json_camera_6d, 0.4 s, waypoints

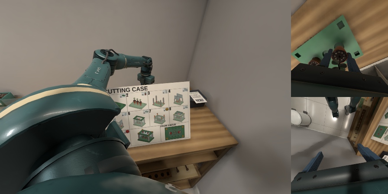R 315 126 94, 0 78 62, -61 -49 62, 110. L 2 -49 798, 0 78 62, 81 37 -46, 44. Base. Head 53 38. Camera 540, 0 -78 -62
{"right": {"position": [0.315, 0.126, 0.094], "rotation": [-0.796, 0.377, -0.474, -0.606, -0.495, 0.623], "gripper": 0.110}, "left": {"position": [0.002, -0.049, 0.798], "rotation": [0.593, -0.498, 0.632, 0.805, 0.369, -0.464], "gripper": 0.044}, "base": [0.000, 0.000, 0.000], "head": [0.920, 0.671]}

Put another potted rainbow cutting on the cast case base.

{"right": {"position": [0.314, 0.126, 0.094], "rotation": [-0.796, 0.377, -0.474, -0.606, -0.495, 0.623], "gripper": 0.110}, "left": {"position": [0.002, -0.040, 0.807], "rotation": [0.586, -0.507, 0.632, 0.810, 0.369, -0.455], "gripper": 0.042}, "base": [0.000, 0.000, 0.000], "head": [0.919, 0.670]}
